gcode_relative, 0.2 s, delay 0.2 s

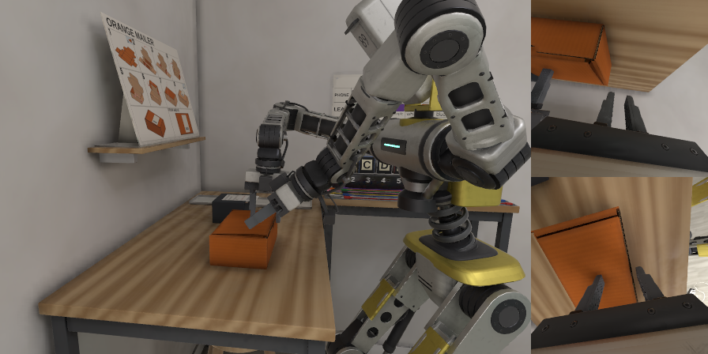R 404 -82 91, 5 -1 -100, -96 26 -5, 57. L 448 79 133, 73 -30 -62, 41 91 3, 19. Base. Camera 505 743 349, -12 -98 -18, -99 12 1

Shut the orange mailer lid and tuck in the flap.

T1 G91 G1 X-0.5 Y0.2 Z-1.2 A-0.1 B0.1 C0.0 S56.2
